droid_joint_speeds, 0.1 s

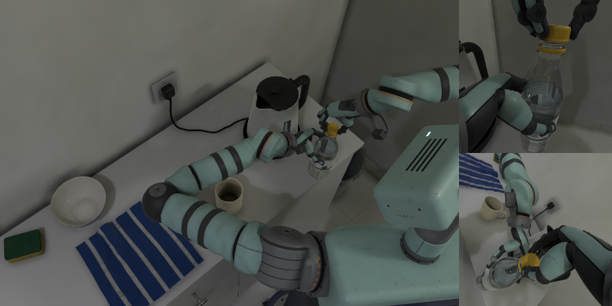R joints 118 49 -86 117 -106 55 -155, 407 50 266, 1 0 -100, 49 87 0, 22, tips 12 22 104, 18 56 105, 3 58 106. L joints 53 66 -54 125 -109 35 -134, 411 51 150, -33 -70 -63, -90 43 0, 51, tips 14 -7 104, 17 -72 105, 3 -71 105. Torso joints 226. Camera -175 359 1163, 51 -5 -86, -9 -100 0

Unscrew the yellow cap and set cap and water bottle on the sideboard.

[-0.01, 0.03, 0.05, -0.05, 0.18, 0.01, -0.28, 0.90, 0.000, 0.000, 0.000, 0.000, 0.000, 0.000, 0.000, 0.000, 0.000, 0.00, 0.00, 0.00, 0.01, -0.01, 0.00, 0.01, 0.55, 0.000, 0.000, 0.000, 0.000, 0.000, 0.000, 0.000, 0.000, 0.000, 0.000]
